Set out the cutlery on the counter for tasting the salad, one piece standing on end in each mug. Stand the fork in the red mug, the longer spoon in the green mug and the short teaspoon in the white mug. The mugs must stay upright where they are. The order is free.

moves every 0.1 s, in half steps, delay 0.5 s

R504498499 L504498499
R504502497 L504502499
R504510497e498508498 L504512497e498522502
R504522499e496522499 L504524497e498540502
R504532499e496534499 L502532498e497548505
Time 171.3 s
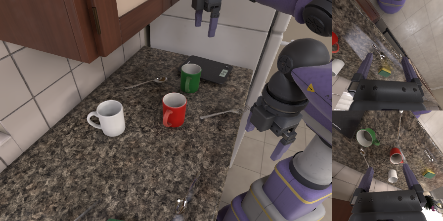C543 R523563404500600500535500406068e565539432 L544586320500600500536500407068e568543269

R504542497e498538498 L502542500e497554505
R504548497e500540500 L504548499e499556504
R504540499e498534500 L504540499e498546502
R504534499e498528498 L504536499e496542503
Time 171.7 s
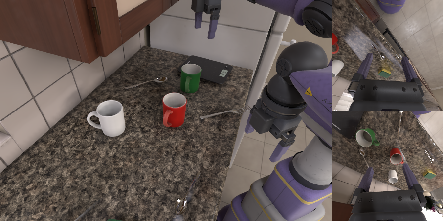C543 R523566404500600500535500406068e565542432 L544589320500600500536500407068e568548269

R504534497e496532499 L504534499e496542503
R502532498e494532499 L504532497e496542503
R502534500e496532499 L502536498e496544503
R504536499e496534499 L502536500e496544503
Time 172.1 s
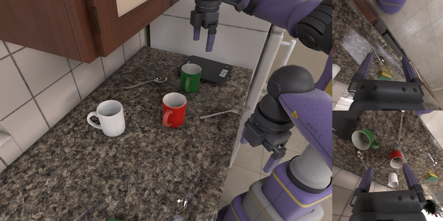C543 R523575404500600500535500406068e566551432 L544599320500600500536500407068e567559270

R504534497e496534499 L504534499e496540503
R504532497e496532499 L504534499e496540501
R504534499e496534499 L504536497e496544501
R504538499e496538499 L504536497e496546503
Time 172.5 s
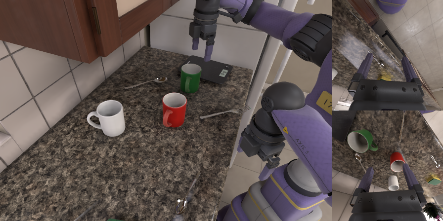C543 R523584404500600500535500406068e566559432 L544607320500600500536500407068e567569270

R504536497e496534499 L504536499e496544503
R504534497e496532499 L504536499e494542503
R504538499e496536499 L502538500e494546503
R504536499e496538499 L502538500e494546503
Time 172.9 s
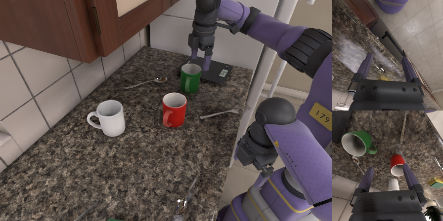C543 R523592404500600500535500406068e566567432 L544615320500600500536500407068e566578270

R504534499e496538499 L504536499e494546503
R504530499e493536497 L504530497e494544503
R504522499e491530497 L504522497e492538503
Re493516497 Le495522505
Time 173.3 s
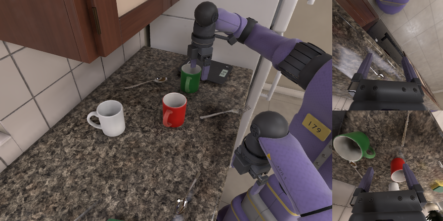C543 R523600404500600500535500406068e566576432 L544624320500600500536500407068e565588270

hold
hold
hold
hold
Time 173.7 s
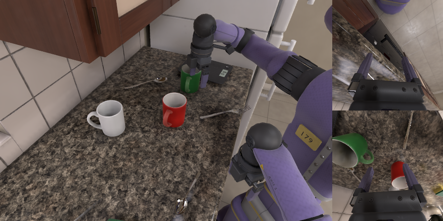C543 R523607404500600500535500406068e566584432 L544631320500600500536500407068e564598270

R501502469499494504472 L507484481498494502500e505478481
R498504438497486507500 L511466460499488506500e513450459
R498502415497480509500 L514454451497484509500e519438454
R497502401495478509500 L516450453495484509500e520436462
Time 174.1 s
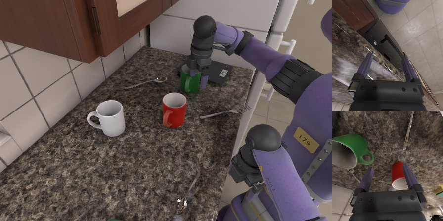C543 R523607404500600500535500406068e565585432 L544631320500600500536500407068e564599270

R495504395493476509500e448466470 L517462467498484502500e517452471
R490504394493474509500e445450463 L517478479501484496500e515472479
R480502396495474505500 L512490490
R473502399496472503500
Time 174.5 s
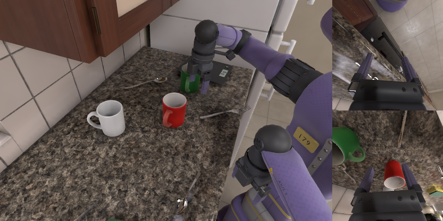C543 R522608393496600498544500410051e561582430 L546624313496600498543500410068e567590263

R473512399496472501500 L502498498
R475522401496472503500e447462424
R484534403493474505500e457466424
R494542406491478508500
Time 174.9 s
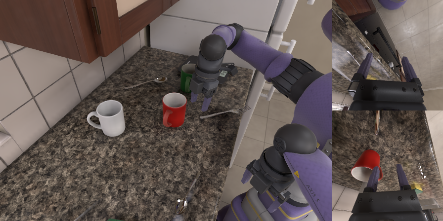C543 R519609370491599494560500420040e549572421 L549619308496600498552500414068e571582258

R501546413489482510500
R505546420487484508500
R506536438489486506500
R505526455493490505500
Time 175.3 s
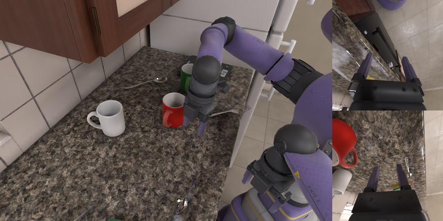C543 R514614348492599490575500434040e537563405 L549619308496600497552500414068e571582258

R505518467495494505500
R504514475494496503500
R504508487
hold
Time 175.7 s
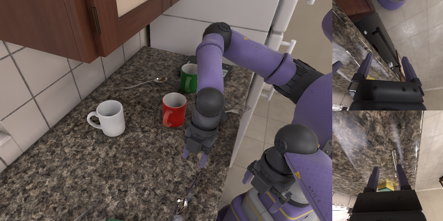C543 R514624331488598482583500444040e531563392 L549619308496600497552500414068e571582259

hold
R502498500
hold
hold
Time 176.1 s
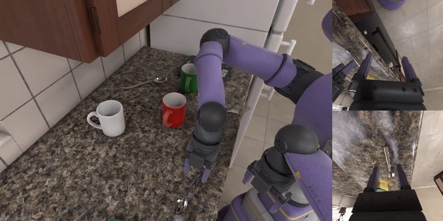C543 R514627325487597479584500446040e530565388 L549619308496600497552500414068e571582258

R504498501
R506498501 L504498499
hold
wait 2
R504516497
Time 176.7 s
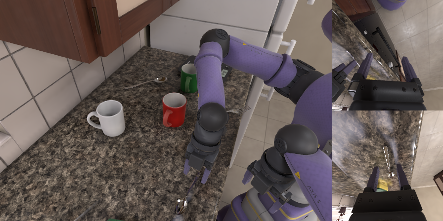C543 R514627325487597479584500446040e530564388 L549619308496600497552500414068e571582258

R506530497 L504500501
R506528497
R504522499
R502516500
R502512502e495516497
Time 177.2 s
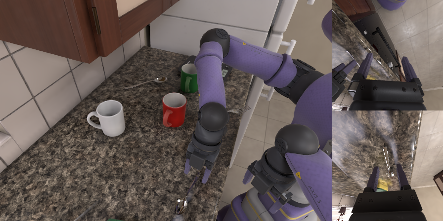C543 R515628325487597479584500446040e530565387 L549619308496600497552500414068e571582258

L502498500
hold
hold
R504500499500500502460
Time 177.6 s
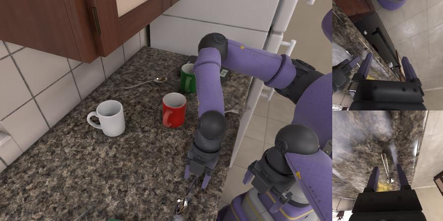C543 R515634324487597479584500447040e529567386 L549619308496600497552500414068e571582258

hold
hold
hold
hold
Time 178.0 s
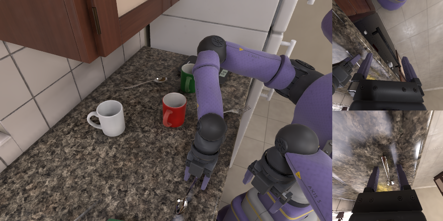C543 R515635325487597479584500446040e528568386 L549619308496600497552500414068e571582258

hold
hold
hold
R502478502
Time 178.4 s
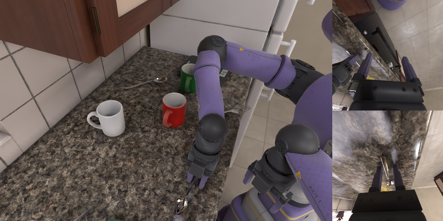C543 R515635324486597479584500446010e528568386 L549619308496600497552500414068e571582258

R500458502502498500500
R496450511506488497500
R489448520509478494500
R484458527513474494500
R481468530515470495500
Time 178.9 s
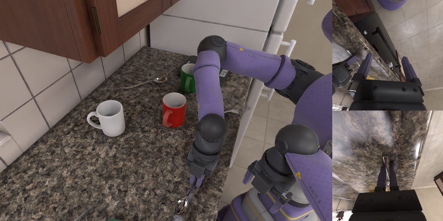C543 R515635325486597479584500446007e529567387 L549619308496600497552500414068e571582258

R479474532515468495500
R479478532516468497500
R479480532518468497500
R479480532518468499500
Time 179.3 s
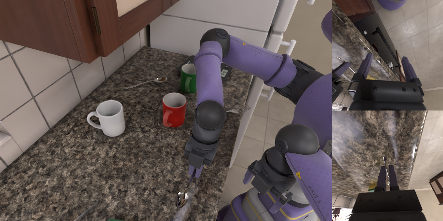C543 R513624328491598483590500457007e530564389 L549619308496600497552500414068e571582258

R479480532518470501500
R477478532518470501500
R479478530521470503500
R479478530523470504500
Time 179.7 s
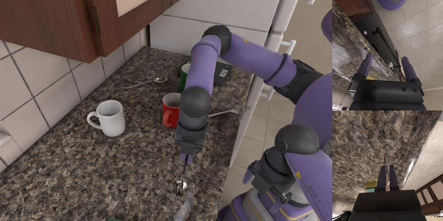C543 R507618335498600493598501480007e531563389 L549619308496600497552500414068e571582258

R478476528523472504500e497498482
R480474528523474506500
R482474525524474508500
R482472525524474510500e496504487
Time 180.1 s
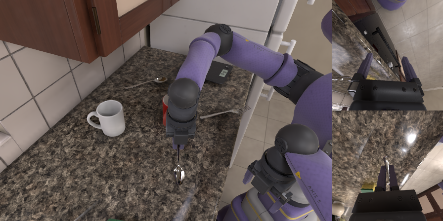C543 R502614342498600506600501504007e531561387 L549619308496600497552500414068e571582258

R482472523526476510500e494512491
R483472521526478512500e494510489
R483468519527478514500e494508491
R485468519527480516500e497506492
